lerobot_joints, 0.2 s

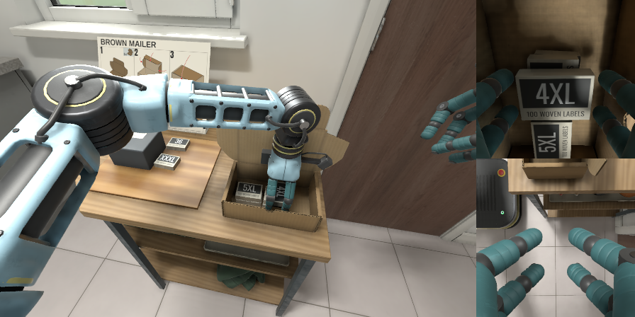R joints 138 58 -120 87 134 -93 28, 471 -267 237, 0 39 -92, 100 0 0, 21, tips 19 -19 131, 19 19 131, -19 19 131, -19 -19 131. L joints 106 10 -104 84 -73 81 -110, 466 -16 51, 0 0 -100, -100 0 0, 71, tips 19 44 131, 19 -43 131, -19 -43 131, -19 44 131. Torso joints 513. Base. Head 11 43. Camera 135 15 459, 72 15 -68, 20 -98 0
{"right_j1.pos": 138.3, "right_j2.pos": 57.6, "right_j3.pos": -119.8, "right_j4.pos": 86.7, "right_j5.pos": 134.2, "right_j6.pos": -93.1, "right_j7.pos": 28.2, "right_grip.pos": 19, "right_thumb_x.pos": 18.6, "right_thumb_y.pos": -18.7, "right_thumb_z.pos": 131.1, "right_index_x.pos": 18.6, "right_index_y.pos": 18.7, "right_index_z.pos": 131.3, "right_middle_x.pos": -18.6, "right_middle_y.pos": 18.7, "right_middle_z.pos": 131.2, "right_ring_x.pos": -18.6, "right_ring_y.pos": -18.6, "right_ring_z.pos": 131.3, "left_j1.pos": 106.4, "left_j2.pos": 10.5, "left_j3.pos": -104.3, "left_j4.pos": 83.9, "left_j5.pos": -72.6, "left_j6.pos": 80.8, "left_j7.pos": -109.9, "left_grip.pos": 64, "left_thumb_x.pos": 18.6, "left_thumb_y.pos": 43.8, "left_thumb_z.pos": 131.1, "left_index_x.pos": 18.6, "left_index_y.pos": -43.4, "left_index_z.pos": 131.2, "left_middle_x.pos": -18.6, "left_middle_y.pos": -43.5, "left_middle_z.pos": 131.2, "left_ring_x.pos": -18.6, "left_ring_y.pos": 43.7, "left_ring_z.pos": 131.3, "t1.pos": 513.5, "forward.pos": 0.0, "left.pos": 0.0, "turn_left.pos": 0.0, "pan.pos": 11.5, "tilt.pos": 42.9}

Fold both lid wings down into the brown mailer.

{"right_j1.pos": 137.1, "right_j2.pos": 55.6, "right_j3.pos": -119.3, "right_j4.pos": 86.0, "right_j5.pos": 134.7, "right_j6.pos": -91.8, "right_j7.pos": 28.9, "right_grip.pos": 19, "right_thumb_x.pos": 18.6, "right_thumb_y.pos": -18.7, "right_thumb_z.pos": 131.1, "right_index_x.pos": 18.6, "right_index_y.pos": 19.0, "right_index_z.pos": 131.3, "right_middle_x.pos": -18.6, "right_middle_y.pos": 19.0, "right_middle_z.pos": 131.3, "right_ring_x.pos": -18.6, "right_ring_y.pos": -19.0, "right_ring_z.pos": 131.4, "left_j1.pos": 109.1, "left_j2.pos": 12.6, "left_j3.pos": -102.1, "left_j4.pos": 85.5, "left_j5.pos": -70.7, "left_j6.pos": 83.5, "left_j7.pos": -110.0, "left_grip.pos": 65, "left_thumb_x.pos": 18.6, "left_thumb_y.pos": 44.6, "left_thumb_z.pos": 131.0, "left_index_x.pos": 18.6, "left_index_y.pos": -43.8, "left_index_z.pos": 131.2, "left_middle_x.pos": -18.6, "left_middle_y.pos": -44.1, "left_middle_z.pos": 131.2, "left_ring_x.pos": -18.6, "left_ring_y.pos": 43.7, "left_ring_z.pos": 131.2, "t1.pos": 513.5, "forward.pos": -0.1, "left.pos": 0.1, "turn_left.pos": 0.0, "pan.pos": 11.5, "tilt.pos": 42.9}
